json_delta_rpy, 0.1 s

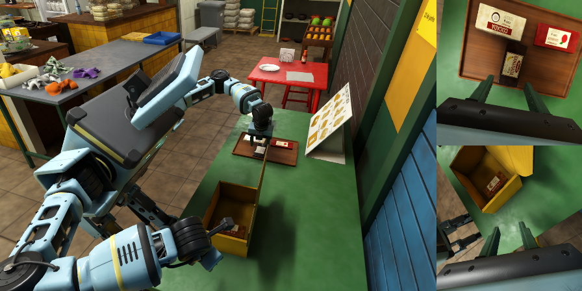R 478 -265 160, -2 46 -89, 88 -41 -23, 40. L 492 417 75, -1 23 -97, 100 2 0, 65. Base. Camera 643 -661 810, -26 78 -57, 94 33 1

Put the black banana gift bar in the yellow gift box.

{"left": {"position": {"x": 0.4, "y": 5.5, "z": -4.1}, "grip": 0.64}}
